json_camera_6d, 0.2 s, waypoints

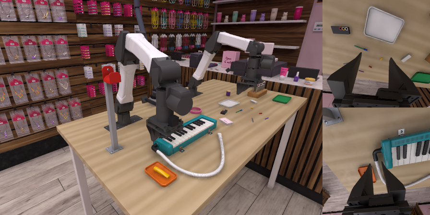R -20 105 663, -2 91 41, 74 -27 62, 28. L 467 -97 1079, 1 92 40, 69 -29 66, 75. Camera 1252, 0 -92 -39
{"right": {"position": [-0.020, 0.105, 0.663], "rotation": [-0.672, -0.314, 0.671, 0.740, -0.265, 0.618], "gripper": 0.028}, "left": {"position": [0.467, -0.097, 1.079], "rotation": [-0.723, -0.265, 0.639, 0.691, -0.294, 0.660], "gripper": 0.075}}

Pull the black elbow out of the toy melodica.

{"right": {"position": [-0.022, 0.118, 0.672], "rotation": [-0.674, -0.315, 0.668, 0.738, -0.265, 0.620], "gripper": 0.028}, "left": {"position": [0.467, -0.097, 1.079], "rotation": [-0.723, -0.265, 0.639, 0.691, -0.294, 0.660], "gripper": 0.075}}
